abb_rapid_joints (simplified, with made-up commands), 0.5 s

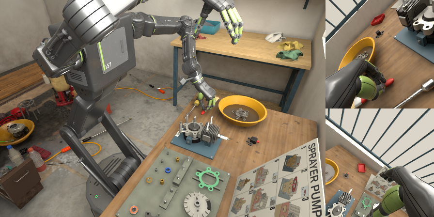R joints 121 13 -80 81 -97 97 -113, 496 5 1284, 0 0 -100, 100 0 0, 96, tips 15 -12 123, 21 106 124, 4 106 125, -13 107 122, -28 104 102. L joints 71 65 -105 122 23 -52 78, 428 236 843, 3 -1 -100, -99 12 -3, 0, tips 16 -40 123, 23 -52 125, 6 -52 123, -10 -41 61, -22 -40 55. Torso joints 449. Base. Camera 662 -598 1476, -40 69 -60, 87 49 -2
T_ROB_R: MoveAbsJ [121.4,12.7,-80.4,80.7,-96.8,97.4,-113.0], v10, fine, tool0;
T_ROB_R: g_MoveTo 96.0;
T_ROB_R: Set_thumb [14.9,-12.0,123.1];
T_ROB_R: Set_index [21.1,105.6,124.2];
T_ROB_R: Set_middle [3.9,106.3,125.3];
T_ROB_R: Set_ring [-12.6,106.7,121.6];
T_ROB_R: Set_little [-28.2,104.4,102.2];
T_ROB_L: MoveAbsJ [70.8,64.8,-104.7,122.1,23.2,-51.9,78.2], v10, fine, tool0;
T_ROB_L: g_MoveTo 0.0;
T_ROB_L: Set_thumb [15.8,-39.9,122.8];
T_ROB_L: Set_index [23.0,-51.5,124.7];
T_ROB_L: Set_middle [5.9,-52.1,122.7];
T_ROB_L: Set_ring [-9.8,-41.4,60.9];
T_ROB_L: Set_little [-21.7,-40.0,54.9];
Set_torso [448.8];
Set_base [0.0,0.0,0.0];

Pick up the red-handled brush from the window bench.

T_ROB_R: MoveAbsJ [121.4,12.8,-80.3,80.8,-96.8,97.5,-112.9], v10, fine, tool0;
T_ROB_L: MoveAbsJ [70.2,64.6,-105.0,121.7,22.7,-51.8,78.5], v20, fine, tool0;
T_ROB_L: g_MoveTo 28.5;
T_ROB_L: Set_thumb [15.2,-24.3,124.6];
T_ROB_L: Set_index [23.5,-67.7,125.6];
T_ROB_L: Set_middle [5.9,-67.9,125.7];
T_ROB_L: Set_ring [-9.7,-41.3,64.6];
T_ROB_L: Set_little [-21.5,-38.9,59.2];
Set_base [0.1,0.1,0.0];
